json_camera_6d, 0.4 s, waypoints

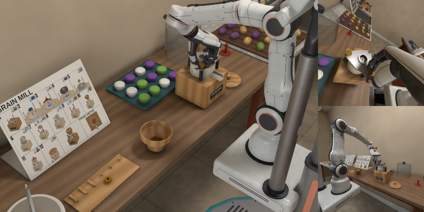R 179 -179 1899, 0 79 61, 86 -32 41, 23, tips 20 45 176, 33 90 178, 8 89 178, -13 57 86, -30 57 77. Base. Camera 1275, 1 -78 -63
{"arm": {"position": [0.179, -0.179, 1.899], "rotation": [-0.516, -0.525, 0.677, 0.856, -0.317, 0.407], "gripper": 0.023, "thumb": [0.020, 0.045, 0.176], "index": [0.033, 0.090, 0.178], "middle": [0.008, 0.089, 0.178], "ring": [-0.013, 0.057, 0.086], "little": [-0.030, 0.057, 0.077]}, "base": [0.000, 0.000, 0.000]}

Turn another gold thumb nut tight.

{"arm": {"position": [0.180, -0.178, 1.897], "rotation": [-0.979, -0.130, 0.157, 0.204, -0.609, 0.766], "gripper": 0.021, "thumb": [0.021, 0.047, 0.176], "index": [0.033, 0.088, 0.178], "middle": [0.009, 0.086, 0.178], "ring": [-0.014, 0.057, 0.094], "little": [-0.030, 0.056, 0.084]}, "base": [0.000, 0.000, 0.000]}
